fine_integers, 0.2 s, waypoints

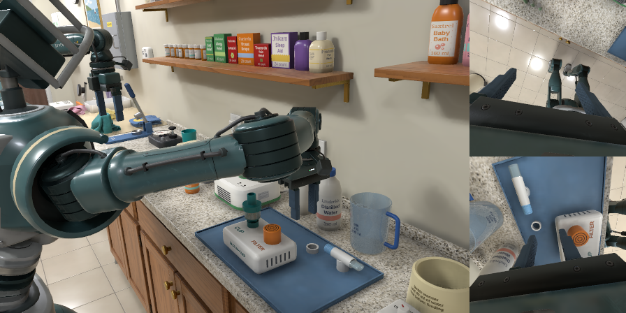R 498 -315 134, -1 0 -100, -99 15 1, 41. L 321 266 317, 0 0 -100, 0 -100 0, 110. Base. Camera -127 -842 547, 60 73 -32, 76 -65 -6
49820,-31503,13366,20395,-23730,-92,4144,32059,26602,31652,31408,15,-1,11000,0,0,0

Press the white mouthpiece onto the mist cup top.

51295,-36056,11389,20377,-23739,-44,4144,32068,26599,31665,31414,13,-4,11000,-1,-8,0
